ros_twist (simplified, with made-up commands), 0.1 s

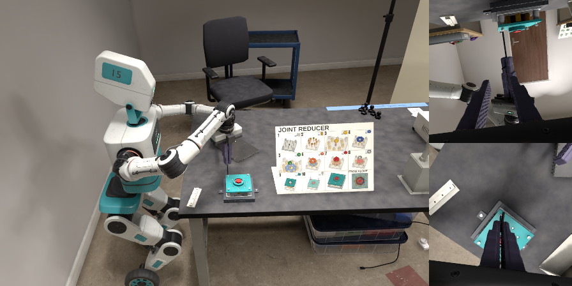R 482 -195 146, 0 1 -100, 89 46 0, 3. L 461 -54 162, 0 -100 -1, 100 0 0, 36. Base. Camera 451 -1253 990, -2 82 -57, 100 -2 -6

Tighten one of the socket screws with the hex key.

right_twist: {linear: {x: 0.007, y: 0.006, z: -0.003}, angular: {x: -0.01, y: -0.02, z: 2.20}}
right_gripper: {position: 0.000}
left_twist: {linear: {x: 0.000, y: 0.000, z: 0.000}, angular: {x: 0.00, y: 0.00, z: 0.00}}
left_gripper: {position: 0.036}
cmd_vel: {linear: {x: 0.000, y: 0.000}, angular: {z: 0.00}}
